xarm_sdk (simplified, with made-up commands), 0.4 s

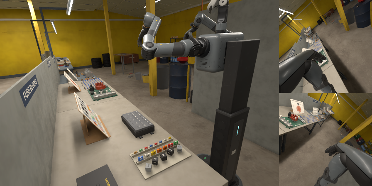R 503 -162 588, 0 0 -100, 100 0 0, 96, tips 17 -13 122, 29 106 123, 6 107 125, -18 107 121. L 506 330 593, 0 0 -100, -100 0 0, 96, tips 17 13 122, 29 -106 123, 6 -107 125, -18 -107 121. Base. Camera -646 979 626, 85 -41 -33, -46 -89 -6
right.set_servo_cartesian([502.9, -162.1, 588.5, 179.9, -0.1, 90.0])
right.set_gripper_position(850)
right.move_thumb(16.8, -12.7, 121.9)
right.move_index(29.1, 105.9, 123.5)
right.move_middle(5.6, 107.0, 124.6)
right.move_ring(-18.0, 106.8, 121.1)
left.set_servo_cartesian([505.6, 330.4, 593.0, -179.9, 0.1, -90.0])
left.set_gripper_position(850)
left.move_thumb(16.8, 12.6, 122.0)
left.move_index(29.1, -106.0, 123.5)
left.move_middle(5.6, -106.9, 124.6)
left.move_ring(-18.0, -107.0, 121.0)
base.move(0.0, 0.0, 0.0)

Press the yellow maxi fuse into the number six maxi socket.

right.set_servo_cartesian([505.0, -159.8, 587.8, 180.0, 0.0, 90.0])
left.set_servo_cartesian([506.8, 332.0, 591.9, -180.0, 0.0, -90.0])
base.move(23.5, 1.2, 5.8)
